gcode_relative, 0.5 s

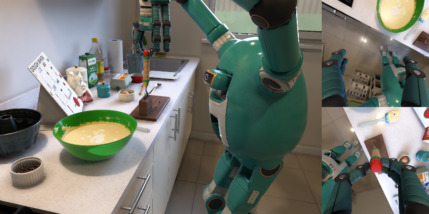R 409 -144 296, 1 -1 -100, 76 -65 1, 21, tips 0 -19 145, 12 19 146, -12 18 146. L 424 279 400, 0 1 -100, 0 -100 -1, 126, tips 0 75 145, 12 -74 147, -12 -74 147. Base. Camera 522 978 497, -15 -92 -37, -99 15 2

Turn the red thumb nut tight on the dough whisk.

T1 G91 G1 X1.4 Y0.2 Z-0.2 A0.8 B-0.4 C-54.0 S5.7
